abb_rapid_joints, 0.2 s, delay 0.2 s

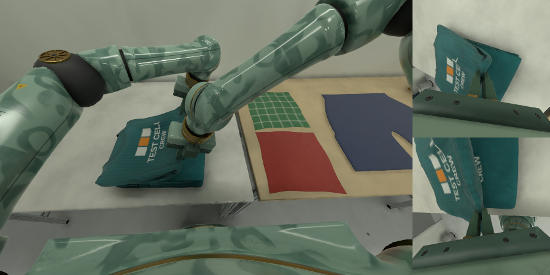R joints 121 10 -118 121 102 -42 119, 331 61 166, 3 39 -92, 1 -92 -39, 6. L joints 97 2 -97 67 136 -135 -66, 514 60 167, -3 40 -92, -1 -92 -40, 7. Torso joints 354. Base. Head -3 54. Camera 133 -4 530, 58 -3 -81, -5 -100 0
T_ROB_R: MoveAbsJ [121.5,9.9,-118.1,121.2,102.2,-42.0,119.3], vmax, fine, tool0;
T_ROB_R: g_MoveTo 5.9;
T_ROB_L: MoveAbsJ [97.4,2.1,-97.1,67.1,135.7,-134.8,-66.1], vmax, fine, tool0;
T_ROB_L: g_MoveTo 6.9;
Set_torso [353.5];
Set_base [0.0,0.0,0.0];
Set_head [-2.9,54.5];

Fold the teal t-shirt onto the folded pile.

T_ROB_R: MoveAbsJ [117.3,13.0,-121.9,123.0,94.0,-39.6,120.3], vmax, fine, tool0;
T_ROB_R: g_MoveTo 4.3;
T_ROB_L: MoveAbsJ [93.0,-2.3,-97.0,62.6,128.9,-132.0,-67.1], vmax, fine, tool0;
T_ROB_L: g_MoveTo 4.7;
Set_base [0.0,-0.1,0.0];
